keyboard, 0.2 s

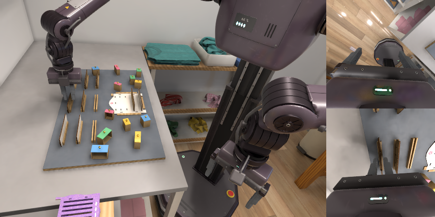R -314 510 660, 0 100 0, 98 0 21, 18. L 235 453 278, 0 100 0, -74 0 68, 110. Base. Camera 564, 9 62 78, 99 -14 0

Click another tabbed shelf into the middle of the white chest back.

R> d1 f6 x18
